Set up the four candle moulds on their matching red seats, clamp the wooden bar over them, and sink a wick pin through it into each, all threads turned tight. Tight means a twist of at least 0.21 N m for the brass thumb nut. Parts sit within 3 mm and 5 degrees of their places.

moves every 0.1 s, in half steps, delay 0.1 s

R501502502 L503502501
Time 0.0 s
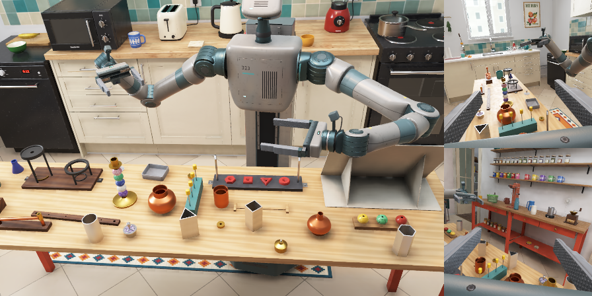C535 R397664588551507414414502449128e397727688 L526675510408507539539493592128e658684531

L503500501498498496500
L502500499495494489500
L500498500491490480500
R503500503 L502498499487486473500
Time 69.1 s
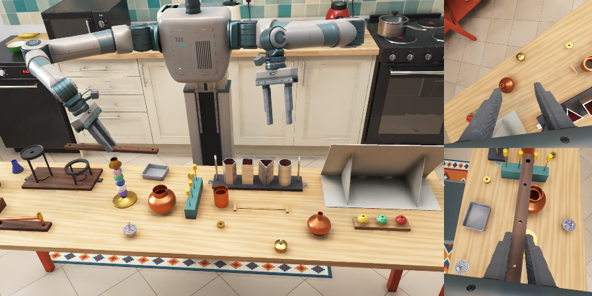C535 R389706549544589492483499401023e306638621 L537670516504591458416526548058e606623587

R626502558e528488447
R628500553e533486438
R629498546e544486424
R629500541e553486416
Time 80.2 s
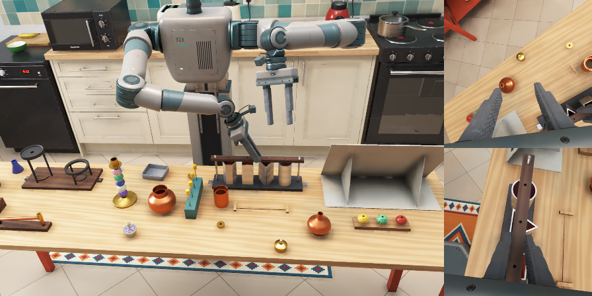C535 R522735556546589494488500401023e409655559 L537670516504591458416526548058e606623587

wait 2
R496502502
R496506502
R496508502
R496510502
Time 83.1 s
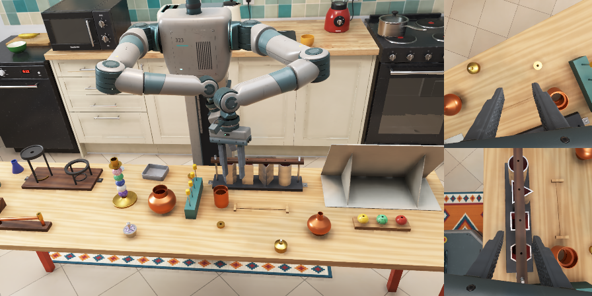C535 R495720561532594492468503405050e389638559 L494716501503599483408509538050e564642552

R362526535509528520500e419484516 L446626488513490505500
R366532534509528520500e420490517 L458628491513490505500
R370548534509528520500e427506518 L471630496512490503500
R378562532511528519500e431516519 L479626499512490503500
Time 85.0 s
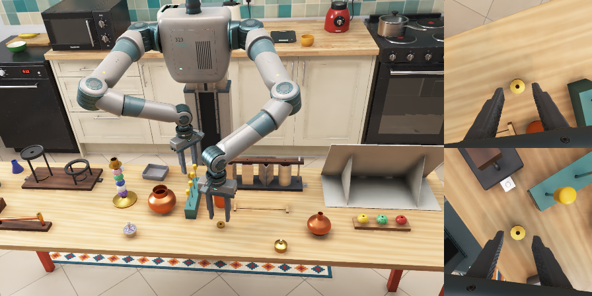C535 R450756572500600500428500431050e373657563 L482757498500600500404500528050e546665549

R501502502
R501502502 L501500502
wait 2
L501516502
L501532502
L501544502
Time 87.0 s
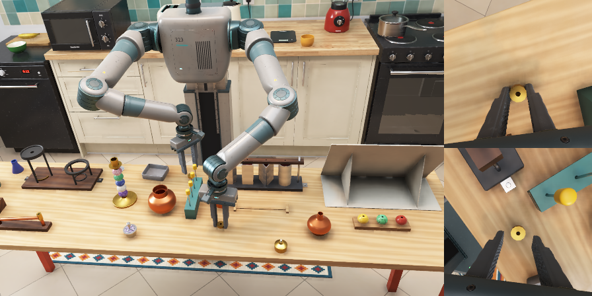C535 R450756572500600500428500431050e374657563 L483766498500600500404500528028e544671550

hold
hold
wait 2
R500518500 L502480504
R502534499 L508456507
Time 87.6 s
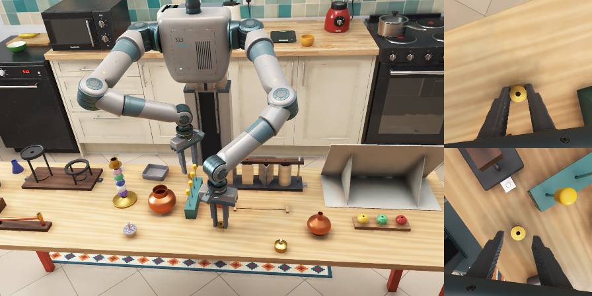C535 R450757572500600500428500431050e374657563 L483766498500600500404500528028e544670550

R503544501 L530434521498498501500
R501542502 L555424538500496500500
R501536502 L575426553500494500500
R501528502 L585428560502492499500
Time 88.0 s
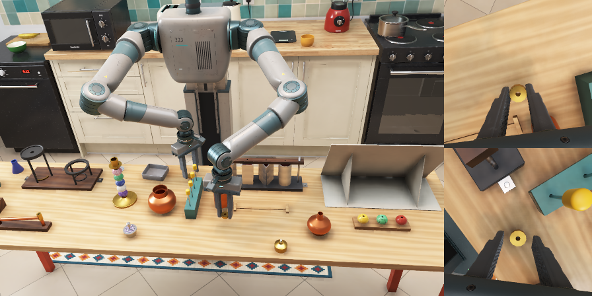C535 R451764572500600500428500431050e375663564 L491753503500600499403500526028e557663552

R501518502 L591434563502490499500e605450535
R499510503500500500460 L593434563502490499500e603448541
R498504501500500500460e501488497 L594436564502492499500e602452548
R499502503500500500461 L595438566502492499500e598458554
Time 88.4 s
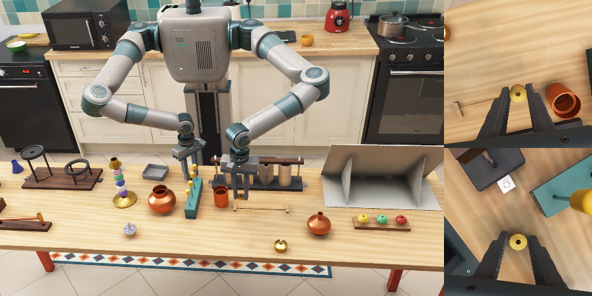C535 R451766572500600500428500431028e375664564 L505743512500600499402500521028e572656557

L595440566503490501500e597460561
L596444568503490501500e592460565
R498502501 L597446567502490499500
L596448570502492499500
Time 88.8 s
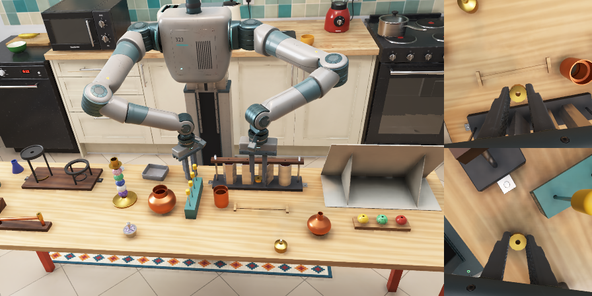C535 R451766572500600500428500430028e375664564 L522733524499600499401500516028e590650568

L597448567502492499500
L598450569502492499500
L598454569502490499500
L599456571502490499500
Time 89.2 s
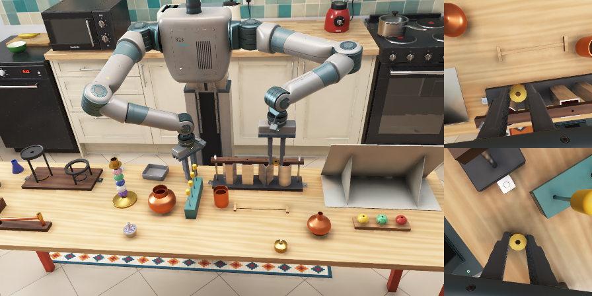C535 R451766572500600500428500431028e375664564 L541722537500600499401500510028e609644588

L599460571502490499500
L597468567502492499500
L579502556502492499500
L556540540500492500500
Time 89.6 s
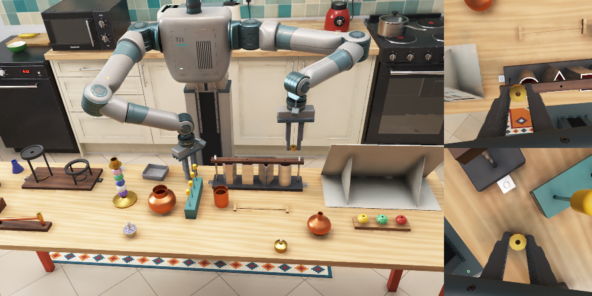C535 R451766572500600500428500431028e375664564 L557717547499600500400499505028e618643602

L531560523
L513556509499498498500
L502536504
hold
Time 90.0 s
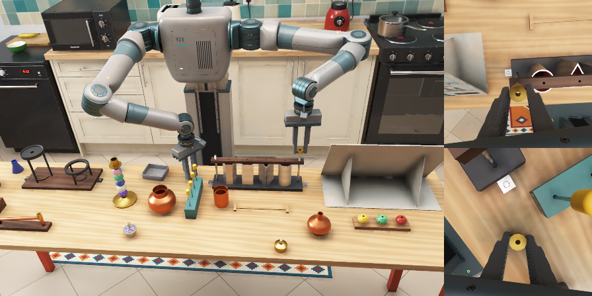C535 R451766572500600500428500431028e375664564 L562726551500600500400500502028e622645610

hold
hold
L499500503
hold
hold
R497502503
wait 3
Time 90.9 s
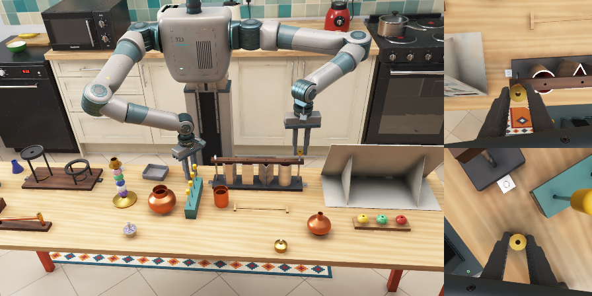C535 R451766572500600500428500430028e375664564 L562727551500600500400500502028e622645610

hold
L498504501
L498510501
L498512501
L499512503
L499512503
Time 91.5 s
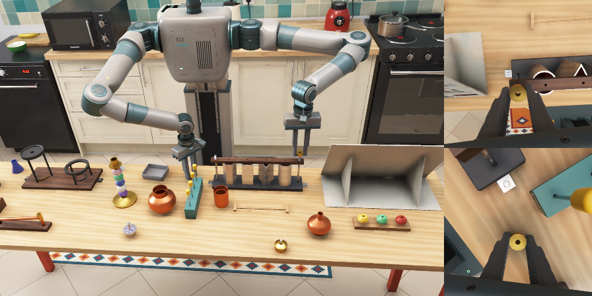C535 R451766572500600500428500431028e375664564 L562728551500600500400500502028e621646610

L499512503
L499512503
L496512502
L496512502
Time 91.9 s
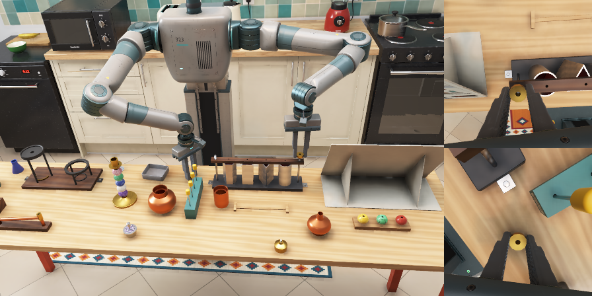C535 R451766572500600500428500431028e375664564 L562730551500600500400500502028e621646610

L496512502
L499512503
L499512503
L499510503
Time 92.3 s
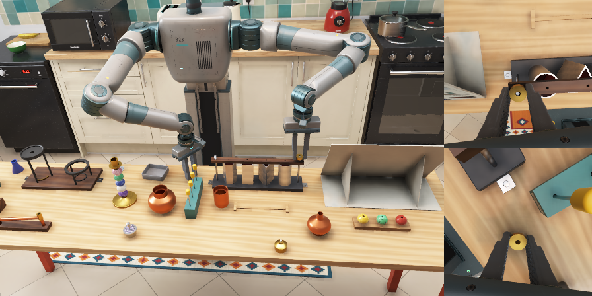C535 R451766572500600500428500431028e375664564 L562733551500600500400500502028e621647609

hold
hold
R501482502
R503458501
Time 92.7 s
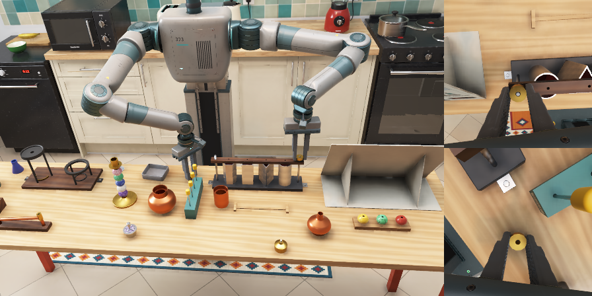C535 R451766572500600500428500430028e375663564 L562733551500600500400500502028e621647609

R505424497
R512404497e501422488
R523392492e511412486 Le497492495
R536390488e526410486
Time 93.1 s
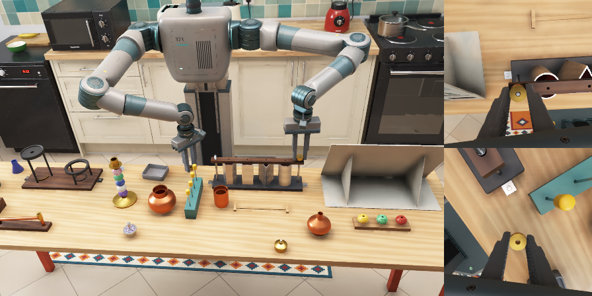C535 R453750571500600500428500431028e375653562 L562733551500600500400500502028e621647609

R549392482
R556396478500500500500
R563400475
R569404472
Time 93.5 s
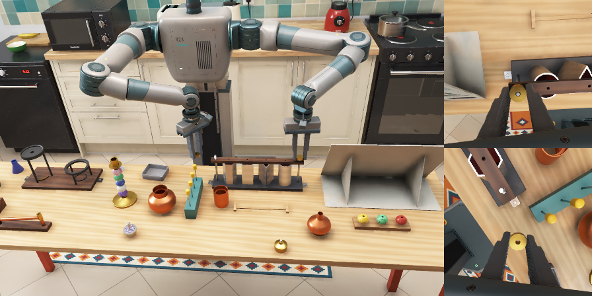C535 R462732567500600500428500431028e382640560 L562733551500600500400500502028e621646609

R579412470
R581428469
R570476474
R550524484
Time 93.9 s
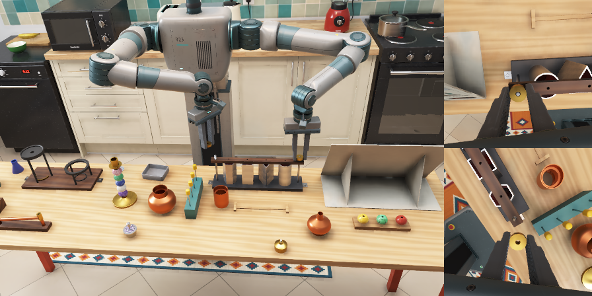C535 R476719562499600500428500431028e394633559 L562733551500600500400500502028e621646609

R525552493
R509552496
R502534499
R498518501
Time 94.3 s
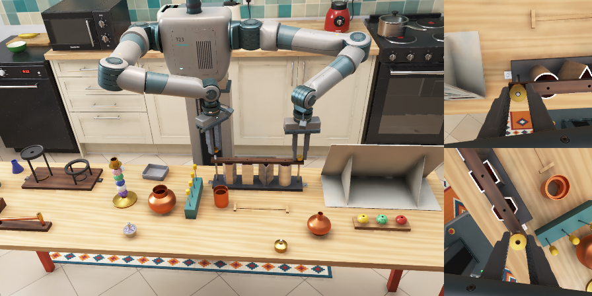C535 R479727561500600500428500431028e398639558 L562733551500600500400500502028e621646609

hold
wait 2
R499504503
R498508501
R498512501
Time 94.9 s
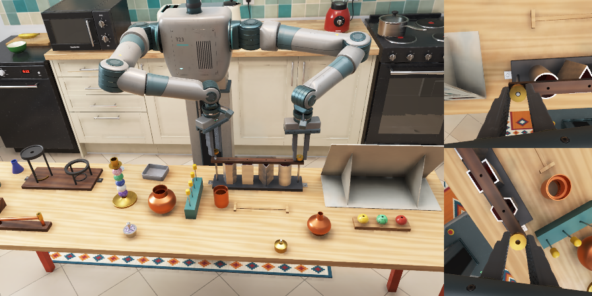C535 R479728561500600500428500431028e398639558 L562733551500600500400500502028e621646609

R498514501
R499514503e504496500
R499516503
R498514501
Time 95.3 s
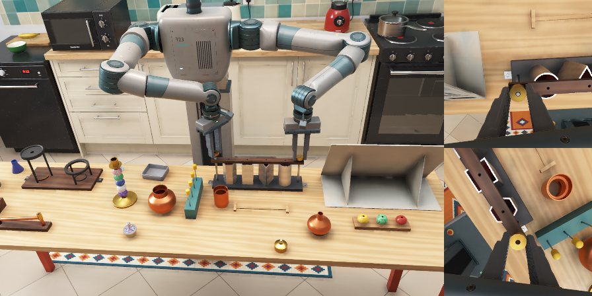C535 R479730560500600500428500431028e398640558 L562733551500600500400500502028e621646609

R498514501
R498514501
R499516503
R499514503
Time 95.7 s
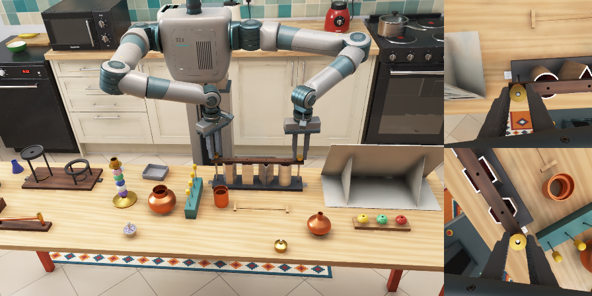C535 R479732560500600500428500431028e398642558 L562733551500600500400500502028e621647609

hold
hold
R498504501500504500500 L498502501500502500500
R498502501500512500500 L498502501500510500500
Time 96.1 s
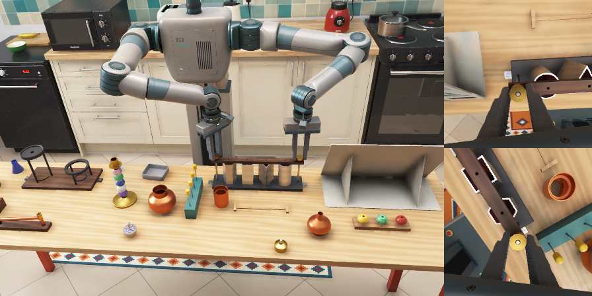C535 R479733560500600500428500431028e398642558 L562733551500600500400500503028e621647609

R498502501500544500500 L498500501500544500500
R497502503500580500500 L498500501500580500500
R497502503500606500500 L497500503500606500500
R497502503500618500500 L499500503500616500500e498492496
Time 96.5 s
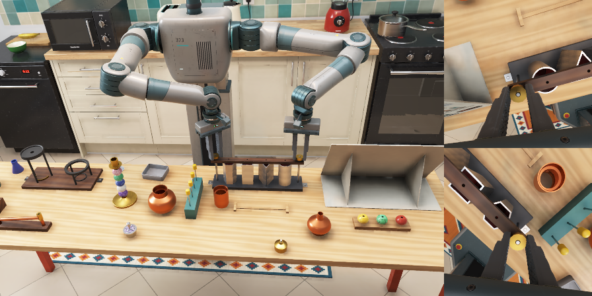C535 R479733560500600500407500464027e398643558 L562733551500600500409500541027e621647609

R497502503500620500500 L499500503500620500500
R497502503500620500500 L499500503500620500500
R499502503500620500500e500500500 L499502503500620500500
R499502503500620500500 L501502502500620500500
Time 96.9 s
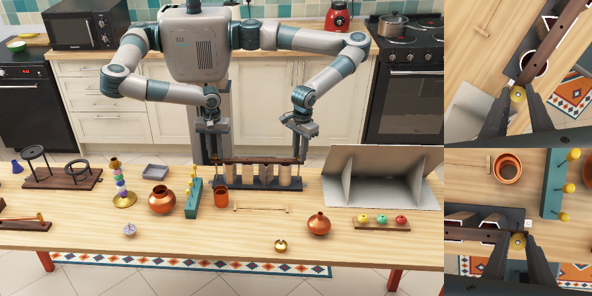C535 R479733560500600500404500527027e398644558 L562733551500600500451500587027e621646609

R499502503500620500500 L501502502500620500500
R499502503500614500500 L500502500500614500500
R499502503500580500500 L500502500500580500500
R499502503500536500511 L500502500500538500511
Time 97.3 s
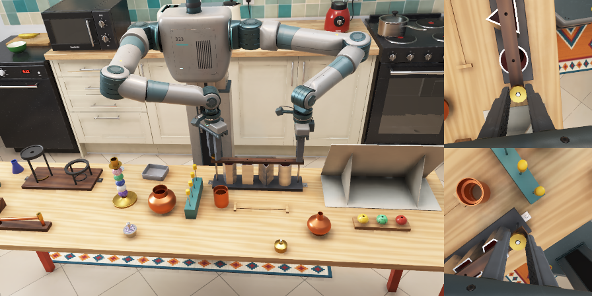C535 R479733560500600500448500585027e397646558 L562733551500600500523500597027e621646609

R499502503500472500500e506486499 L500502500500486500500
R499502503500420500500 L500502500500448500500e502494499
R498502501500386500500 L499500503500424500500
R498500501500374500500 L497498503500416500500
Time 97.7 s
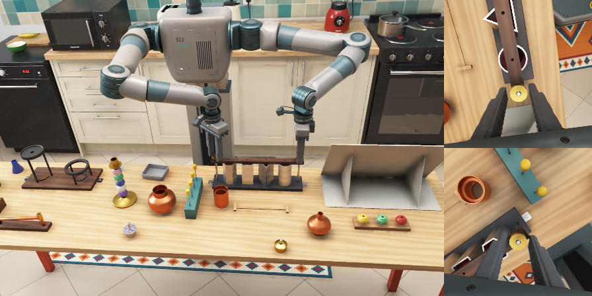C535 R479733560500600500423500563038e398644558 L563733551500600500503500600038e621646609

R499502503500372500500 L497500503500414500500
R499502503500372500500 L498500501500414500500
R499502503500372500500 L499502503499416498500
R498500501499372498500e500480500 L499502503499416498500
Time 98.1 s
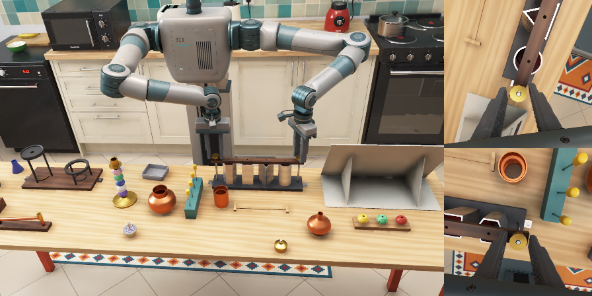C535 R479733560499600500400499491038e398644558 L562733551500600500453500588038e621646609

R498500501499372498500 L496500502500416500500
R496500502500372500500 L498500501500414500500
R499502503500372500500 L499500503500414500500
R499502503500370500500 L499502503500414500500e498496496
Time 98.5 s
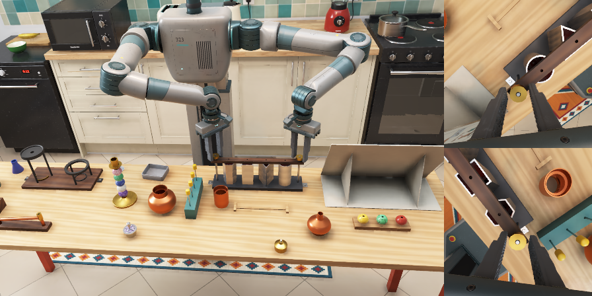C535 R479733560500600500436500423038e398642558 L562733551500600500415500553038e621647609

R499502503500370500500 L499500503500416500500
R499500503500372500500 L498500501499416498500
R499500503499372498500 L499500503499416498500
R499502503499372498500 L498500501500414500500
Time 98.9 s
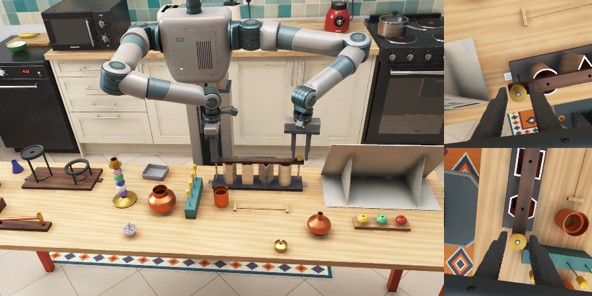C535 R479733560500600500509500400038e399641558 L562733551500600500400500504038e621647609

R498502501500372500500e500486500 L499502503500414500500
R496502502500372500500 L499500503500414500500
R498500501500372500500 L499500503499416498500
R499502503500372500500 L499500503499416498500e497496495
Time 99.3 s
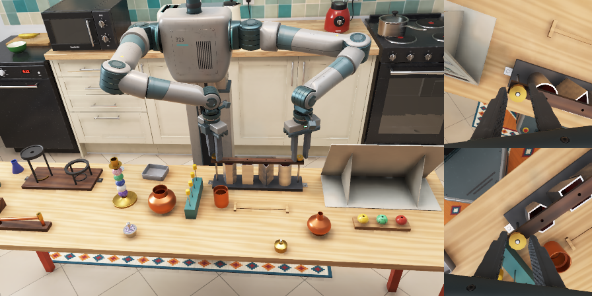C535 R479733560500600500576500435038e398640558 L563733551500600500411500454038e621647609

R499502503500372500500 L496502502500416500500
R497502503500370500500 L496500502500414500500
R497500503500370500500 L498500501500414500500
R499500503498372501500e504484500 L499500503500414500500
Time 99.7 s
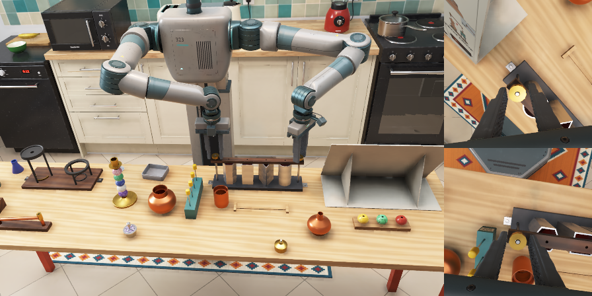C535 R479733561500600501600500508038e399640558 L562733551500600500446500416038e621647609

R499500503498372501500 L499502503500416500500
R499502503500372500500 L499502503500416500500e498496496
R498500501500372500500 L499500503499416498500
R498502501500378500500 L498500501499420498500
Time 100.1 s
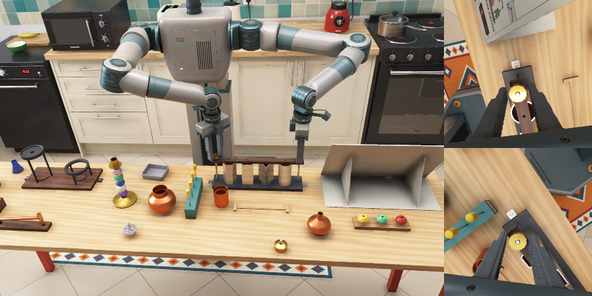C535 R479733561500600500565500576038e399639558 L562733551500600500494500400038e621647609

R498502501500416500500 L496500502500444500500
R499502503500458500462 L498500501500472500462
R499500503 L499500503500494500500
R499500503500500500500
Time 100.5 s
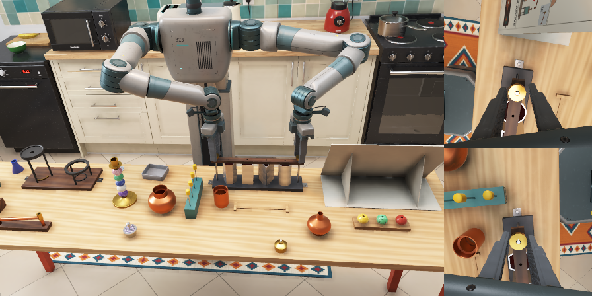C535 R479734560500600500533500594027e400639558 L562733551500600500519500402029e621647609

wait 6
R496498502
hold
hold
R496498502500546500500 L500502500500548500500
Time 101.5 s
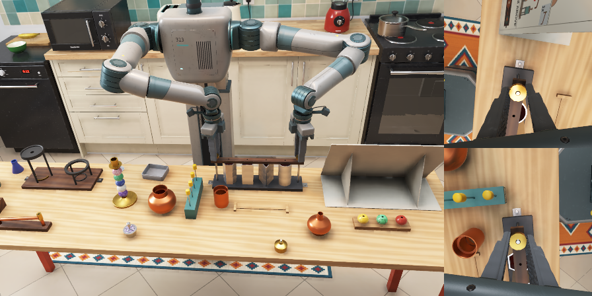C535 R479734560500600501534500594027e400639558 L562733551500600501518501402029e621647609

R496498502500592500500e498492501 L500502500498594501500
R496498502500626500500 L500502500498626501500e499492498
R498498501500636500500 L500502500497636499500
R498498501500638500500 L500502500497638499500
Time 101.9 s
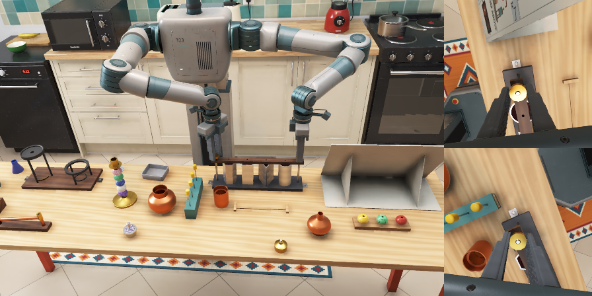C535 R479734560500600501577500564027e399639558 L562733551500600501466501406029e621647609

R498498501500638500500 L500502500497638499500
R498498501500636500500 L499502498498638501500
R498498501500636500500 L499502498498638501500
R498498501500636500500 L499502498498640501500e498494496
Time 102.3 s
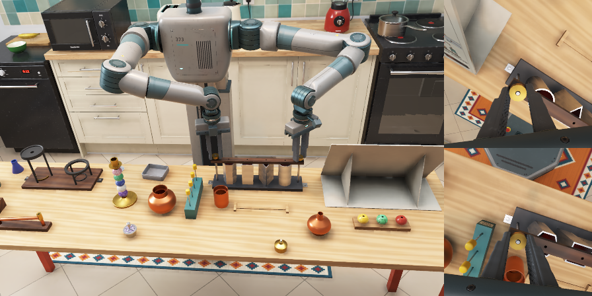C535 R479734560500600501600500496027e399640558 L562733551500600500412500452029e621647609

R498498501500638500500e500490500 L497502499498640501500
R499498503500638500500 L497502499498640501500
R498498501500636500500 L497502499498638501500
R498500501500636500500 L497502499499638503500
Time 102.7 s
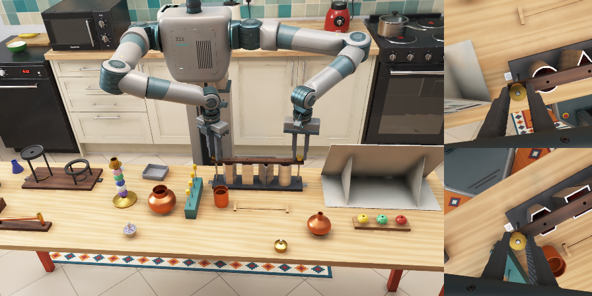C535 R479734560500600500556500417027e399640558 L562733551501600500409500542029e621646609

R498500501500636500500 L497502499501638502500
R498500501500638500500e502496499 L497502499501638502500e498500496
R498500501500638500500 L497502499500640500500
R498500501500638500500 L496502500500640500500
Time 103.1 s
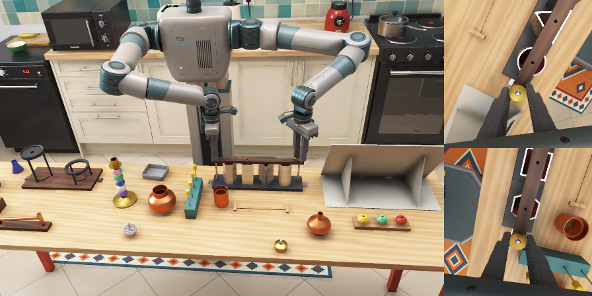C535 R479734561500600500487500401027e398641558 L563733551500600500460500592029e621646609

R498500501500636500500 L496502500500640500500
R498500501500636500500 L496502500501638502500e501494497
R498500501500636500500e499500498 L496502502501638502500
R498500501500638500500 L496502502500638500500
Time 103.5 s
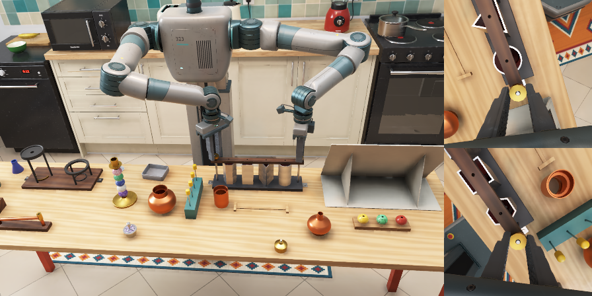C535 R479734561500600500413500451027e398643558 L563733551500600500550500587029e621646609

R498500501500638500500 L496502502500640500500
R497500499500638500500e502494499 L496502502500638500500
R497500499500636500500 L496502502500638500500
R497500499500636500500 L498502501500638500500e502492499
